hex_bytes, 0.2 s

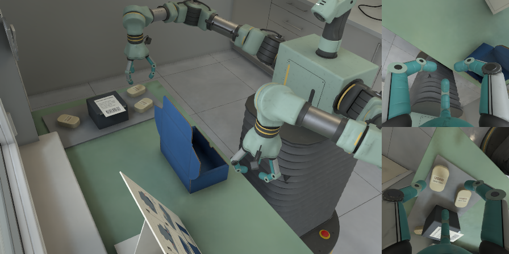R -185 735 1225, 0 100 0, 56 -1 -83, 84, tips 0 -50 147, 43 25 146, -44 25 146. L 193 671 649, -4 100 6, -99 -3 -16, 37, tips 0 27 133, 23 -13 133, -23 -13 132. Base. Camera 839, 2 63 78, 100 -4 0

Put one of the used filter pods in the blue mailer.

80080080080080080067A800800800800800800800800800800800800800800800BC3800800800800800800800800800800800800
